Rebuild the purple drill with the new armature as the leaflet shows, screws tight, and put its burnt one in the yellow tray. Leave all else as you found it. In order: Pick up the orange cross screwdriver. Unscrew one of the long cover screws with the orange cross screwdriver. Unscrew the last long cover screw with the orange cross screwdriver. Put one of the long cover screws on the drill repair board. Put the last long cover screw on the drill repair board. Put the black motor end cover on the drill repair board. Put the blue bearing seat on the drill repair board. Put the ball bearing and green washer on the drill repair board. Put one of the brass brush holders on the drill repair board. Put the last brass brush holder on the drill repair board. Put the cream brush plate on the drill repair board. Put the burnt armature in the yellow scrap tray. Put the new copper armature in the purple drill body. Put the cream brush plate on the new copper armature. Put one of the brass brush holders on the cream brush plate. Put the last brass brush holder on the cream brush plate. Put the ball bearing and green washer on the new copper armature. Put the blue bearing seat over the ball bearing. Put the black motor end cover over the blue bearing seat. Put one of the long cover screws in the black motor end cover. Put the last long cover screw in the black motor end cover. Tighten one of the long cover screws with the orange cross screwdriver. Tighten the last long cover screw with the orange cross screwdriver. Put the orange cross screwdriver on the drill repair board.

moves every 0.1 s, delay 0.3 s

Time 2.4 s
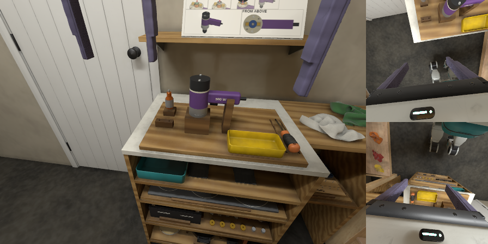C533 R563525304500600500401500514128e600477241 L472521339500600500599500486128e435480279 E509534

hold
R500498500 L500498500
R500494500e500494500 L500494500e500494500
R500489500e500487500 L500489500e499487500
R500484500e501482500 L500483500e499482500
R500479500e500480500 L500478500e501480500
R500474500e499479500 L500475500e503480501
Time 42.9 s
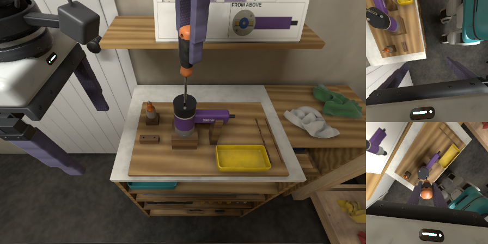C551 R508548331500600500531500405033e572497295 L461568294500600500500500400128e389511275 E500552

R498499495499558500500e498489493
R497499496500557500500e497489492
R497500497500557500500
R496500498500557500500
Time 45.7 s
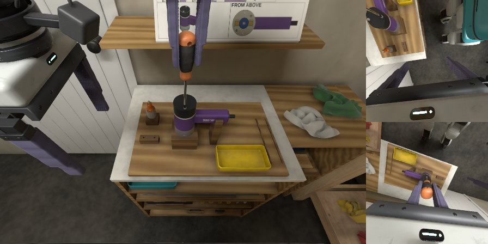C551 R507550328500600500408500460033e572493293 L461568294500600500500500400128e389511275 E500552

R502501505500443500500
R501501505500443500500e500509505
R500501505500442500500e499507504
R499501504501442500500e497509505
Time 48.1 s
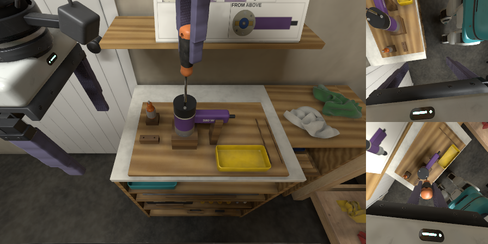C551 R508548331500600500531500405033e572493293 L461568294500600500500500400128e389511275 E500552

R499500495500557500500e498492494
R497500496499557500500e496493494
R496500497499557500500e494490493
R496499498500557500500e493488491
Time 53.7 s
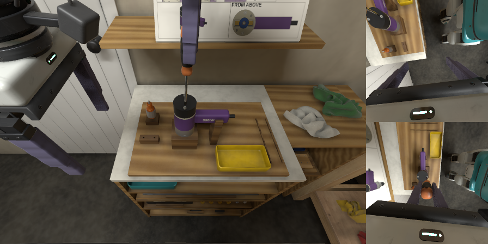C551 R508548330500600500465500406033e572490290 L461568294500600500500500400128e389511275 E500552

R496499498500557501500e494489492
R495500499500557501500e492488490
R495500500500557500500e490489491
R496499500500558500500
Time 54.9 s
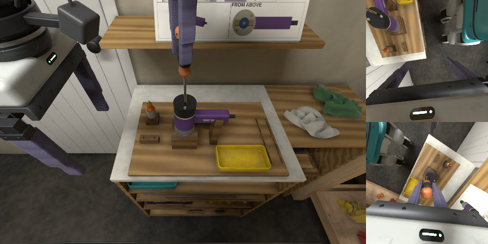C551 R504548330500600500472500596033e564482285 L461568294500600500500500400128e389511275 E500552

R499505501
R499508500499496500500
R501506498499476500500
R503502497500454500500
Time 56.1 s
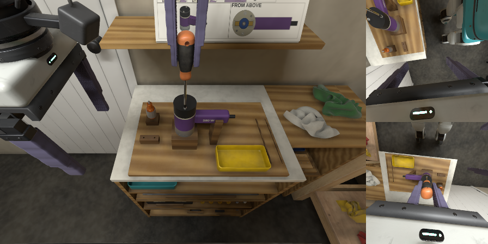C551 R506550328500600500402500482033e572491292 L461568294500600500500500400128e389511275 E500552

R503501504501443500500
R502501505501443499500e500510506
R501501505501443499500e498508505
R500500505501443500500e497508505
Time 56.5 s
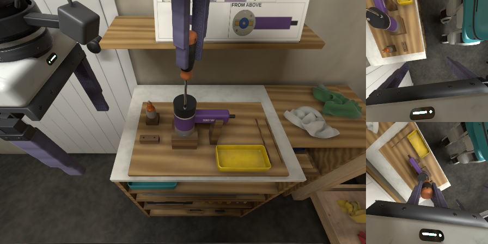C551 R508550329500600500452499412033e573497295 L461568294500600500500500400128e389511275 E500552

R499500505500443500500e496509505
R498500505501442500500e495509505
R497500504501442500500e496508504
R497500503501443500500e495507504
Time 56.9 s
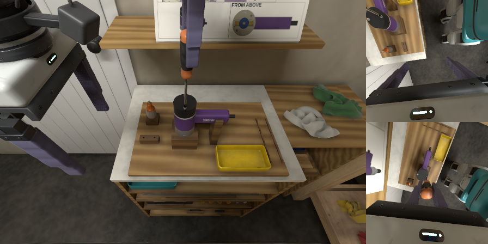C551 R508550331500600499538499407033e572501297 L461568294500600500500500400128e389511275 E500552

R496500503501443500500e495504503
R496500502501443500500e495498500
R496500501501443500500e496498499
R496500500501446500500e496502501
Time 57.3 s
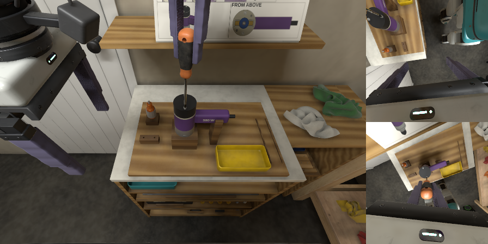C551 R506550333500600499596500471033e570504299 L461568294500600500500500400128e389511275 E500552

R497496500500467500500e497500500
R500492500500493500500
R502494500501523500500
R503498500501547500500
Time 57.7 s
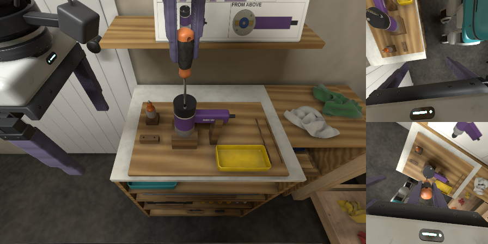C551 R505549332500600499591500542033e568504299 L461568294500600500500500400128e390511275 E500552

R504499500500556500500e504493496
R505500500500557500500e504490495
R505500498500557500500e505491495
R504499497500557500500e505492495
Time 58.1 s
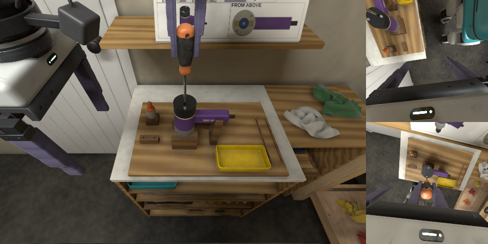C551 R506548333500600500599500485033e569501298 L461568294500600500500500400128e389511275 E500552

R503499497500557500500e504491495
R502500496500557500500
R501500495500557500500e502490494
R500499495499557500500e500489493
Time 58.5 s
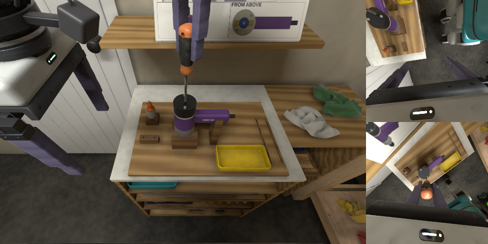C551 R508547332500600500551500414033e571497295 L461568294500600500500500400128e389511275 E500552

R499499495499557500500e500489493
R498500496500558500500e499488492
R498500496500558500500e498488492
R497500496500557500500
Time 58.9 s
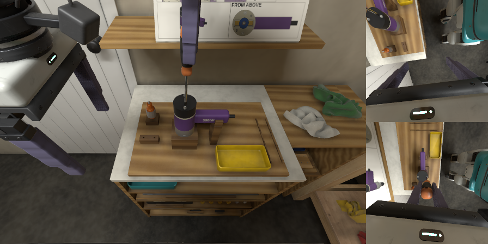C551 R508548330500600500466500406033e572493293 L461568294500600500500500400128e389511275 E500552

R496499498500557500500
R496499499500557500500
R495500500500557500500
R495500500500557500500e491489491
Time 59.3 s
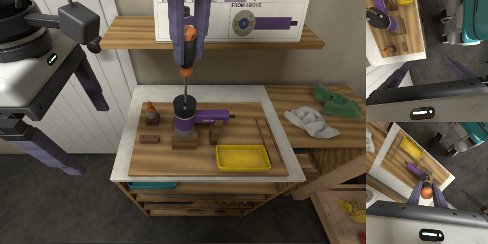C551 R507548328500600500405500468033e570488290 L461568294500600500500500400128e389511275 E500552

R496500501501558500500e490487489
R496499503501558500500e490489490
R497499504500557500500e492495495
R498500504500553500500e496501501
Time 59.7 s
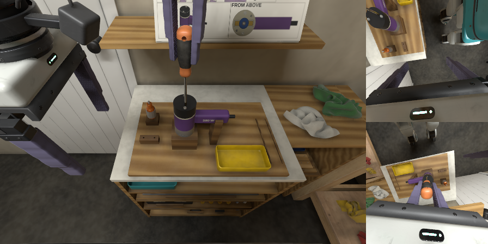C551 R505548328501600500415501553033e566484286 L461568294500600500500500400128e389511275 E500552

R499500502501533500500e500503502
hold
hold
R500499500500500500500
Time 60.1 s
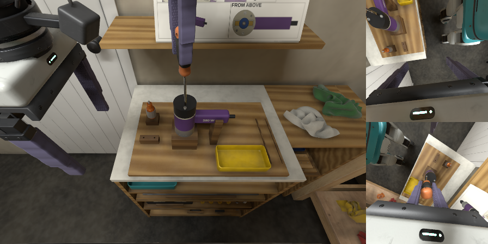C551 R504547330500600500472500596033e564483285 L461568294500600500500500400128e389511275 E500552

R500501501
R500505500
R500508499500496500500
R501505498500476500500
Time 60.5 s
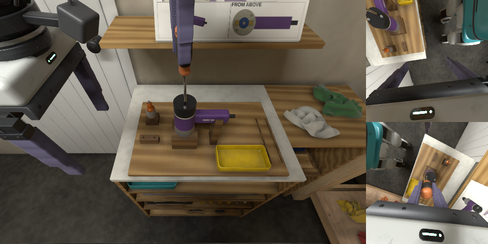C551 R504547330500600500473500596033e564483285 L461568294500600500500500400128e389511275 E500552

R502502498500454500500e509507507
R504502497500444500500
R504501498500443500500e510510508
R505501499500443500500e507511508
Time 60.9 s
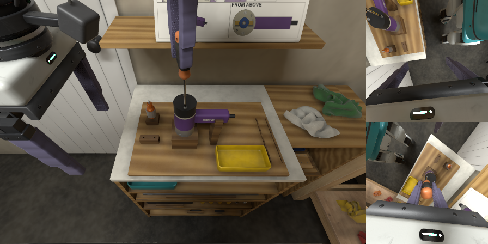C551 R504550329500600500440500580033e567485288 L461568294500600500500500400128e389511275 E500552

R505501500500443499500e507511507
R505501501500443499500e506511507
R505501502500442500500e506511507
R504501502500442500500e505512507
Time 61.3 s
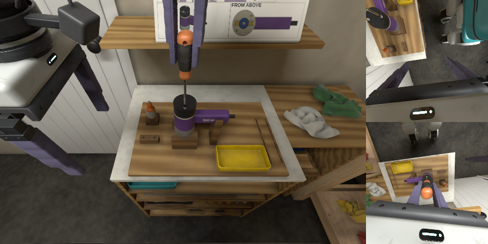C551 R506550328500600500400500504033e571490291 L461568294500600500500500400128e389511275 E500552

R503501503500443500500e503512507
R503501504500443499500
R502501504500443500500e501511506
R501501505500443500500e500509505
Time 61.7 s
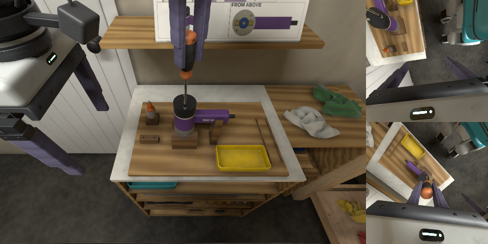C551 R508550329500600500434499425033e573495294 L461568294500600500500500400128e389511275 E500552

R500501505501443500500e498509505
R499501504501442500500e497509505
R498501504500442500500e496509505
R497501504500443500500e494508505
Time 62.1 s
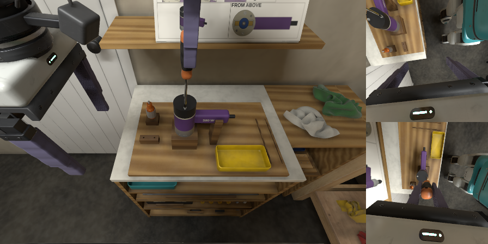C551 R508550331500600500516500401033e573500297 L461568294500600500500500400128e389511275 E500552

R496501503501443500500e495508504
R496501502501443500500e496503502
R496501502500443500500e496498499
R496501501500442500500e496500500
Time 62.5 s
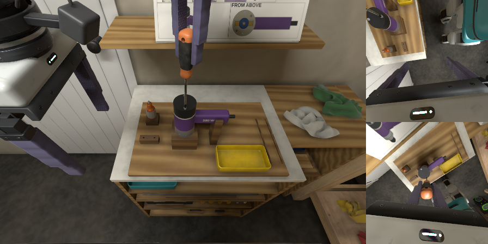C551 R507550332500600500587500451033e571504299 L461568294500600500500500400128e390511275 E500552

R496500499501446500500e496504502
R498497499500467500500e496501501
R500493500500493500500
R502493501500523500500e500485493
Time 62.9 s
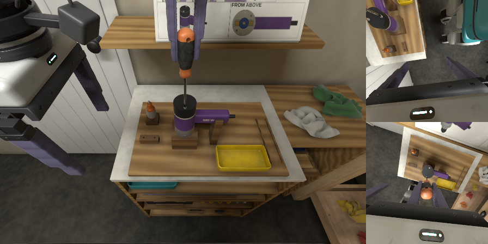C551 R505550332500600500594500534033e569504299 L461568294500600500500500400128e390511275 E500552

R503497500500547500500e502483492
R504498500501556500500
R504500500500557500500e504491495
R504500499500557500500e504490495
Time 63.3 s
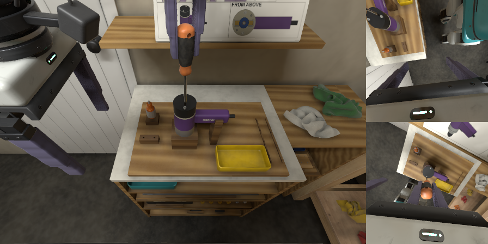C551 R506547333500600500600500507033e569499297 L461568294500600500500500400128e390511275 E500552

R504499497500557499500e503490494
R503499496500557500500e503490494
R502500496500557500500e503490493
R501500496500557500500e501489493
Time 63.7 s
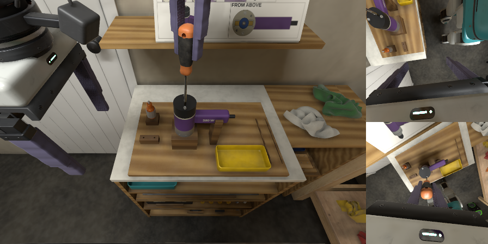C551 R507548332500600500569500427033e571495294 L461568294500600500500500400128e389511275 E500552

R501500495500557500500e500489492
R500499495500558500500e499489492
R498499496500558500500e498492494
R497500496500557500500e497492495
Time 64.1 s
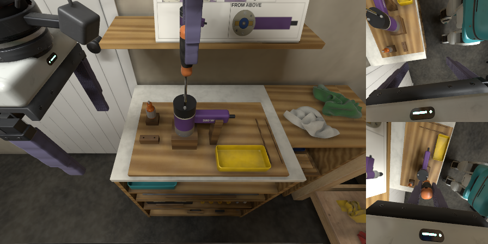C551 R508548330500600500487500401033e572490291 L461568294500600500500500400128e389511275 E500552

R497500497500557500500e495490493
R496499498500557500500
R495499499500557501500e492488491
R495500500500557501500e490487489
